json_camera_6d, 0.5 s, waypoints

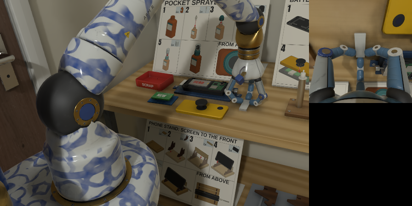R 287 -2 906, 11 88 46, -50 -35 79, 20, tips 0 -20 131, 17 9 131, -12 7 131. Camera 459, -12 -88 -47
{"arm": {"position": [0.287, -0.002, 0.906], "rotation": [-0.859, 0.319, -0.399, -0.498, -0.349, 0.794], "gripper": 0.020, "thumb": [0.000, -0.020, 0.131], "index": [0.017, 0.009, 0.131], "middle": [-0.012, 0.007, 0.131]}}

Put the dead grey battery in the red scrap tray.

{"arm": {"position": [0.280, -0.032, 0.895], "rotation": [-0.863, 0.320, -0.392, -0.493, -0.356, 0.794], "gripper": 0.051, "thumb": [0.000, -0.033, 0.134], "index": [0.029, 0.017, 0.134], "middle": [-0.029, 0.016, 0.134]}}
